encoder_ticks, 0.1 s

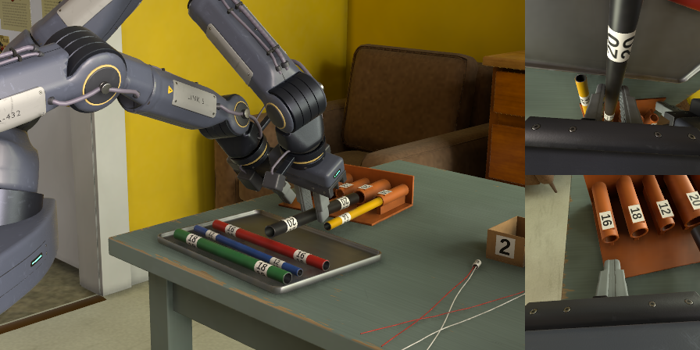R joints -54 95 9 34 -35 27 17, 464 459 799, 37 57 -73, 84 -54 1, 0. L joints 2 46 2 90 -64 60 -75, 535 316 819, 6 49 -87, -90 40 17, 19. Torso joints 455. Camera 737 -1012 1236, -20 94 -26, 98 21 0
1436,3128,2153,2435,1649,2359,2243,0,2065,2575,2072,3072,1323,2734,1193,19,455

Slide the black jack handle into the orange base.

1437,3139,2157,2426,1651,2369,2237,0,2071,2575,2069,3069,1317,2728,1184,0,455
